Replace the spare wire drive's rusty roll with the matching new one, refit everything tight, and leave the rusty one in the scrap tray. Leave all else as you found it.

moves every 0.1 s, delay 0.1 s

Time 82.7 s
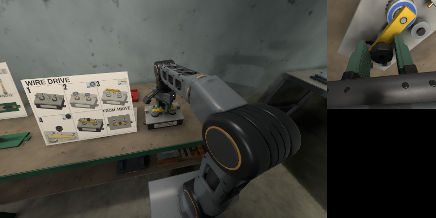C544 R499594350500600500407500536039e532537271

R500500500500443499500
R500500500501443500500
R500499500501443500500
R500500500500443500500
R500500500500443500500
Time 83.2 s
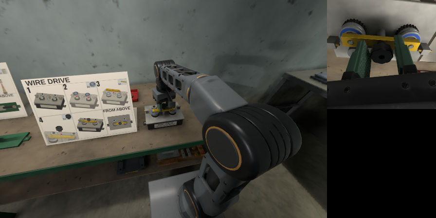C544 R499594350500600500424500435039e532537271

R500500500501443500500
R500499500501443500500
R500500500500444499500
R500500500500443500500
R500500500501443500500
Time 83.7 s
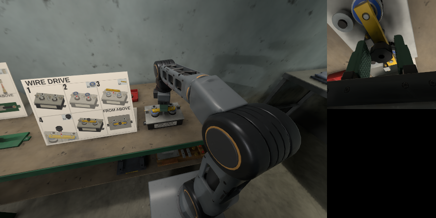C544 R499594350500600500520500402039e532537272

R501500500501456500461
R500500500500478500500
hold
hold
hold
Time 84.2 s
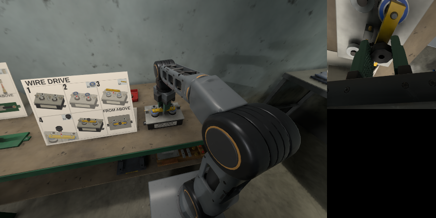C544 R499594350500600500566500425029e532537271

hold
R500500500500513500500
R500500500500536500500
R500500500500551500500
R500500500500556500500
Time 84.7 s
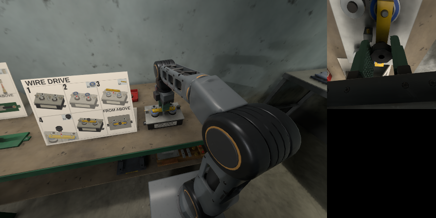C544 R499594350500600500527500404029e532537271

R500500500499557500500
R500500500499558500500
R500500500499557500500
R500500500499557500500
R500500500499557501500
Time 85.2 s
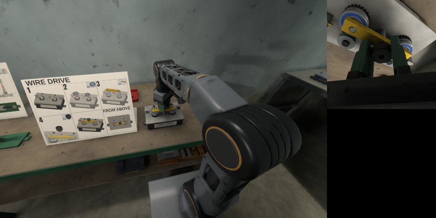C544 R499594350501600500428501430029e532537271

R500500500499558501500
R500500500499557501500
R500500500499557501500
R500500500499557501500
R500500500499556501500
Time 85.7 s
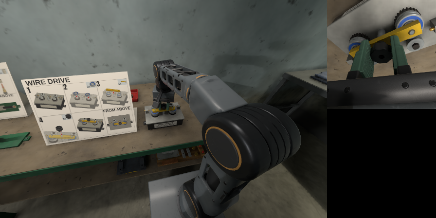C544 R499594350501600500405501530029e532537271

R500500500499557501500
R500500500500557501500
R500500500500557501500
R500500500500557501500
R500500500500557501500
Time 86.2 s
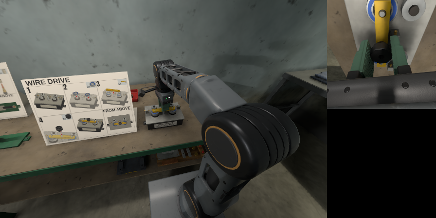C544 R499594350501600500491500600029e531537272

R500500500500557501500
R500500500500557501500
R500500500500557501500
R500500500501544501510
R500500500501521501500
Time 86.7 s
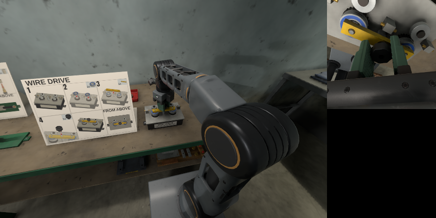C544 R499594350501600500572500569029e531537272

hold
hold
hold
hold
R501500500500487500500
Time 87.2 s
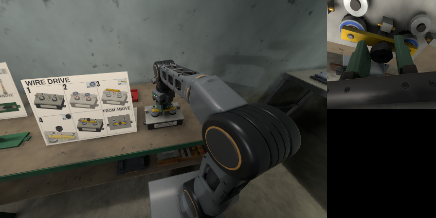C544 R499594350500600500575500566039e532537271

R501500500500465500500
R500500500500449500500
R500500500500444500500
R500500500501443500500
R500500500501443500500
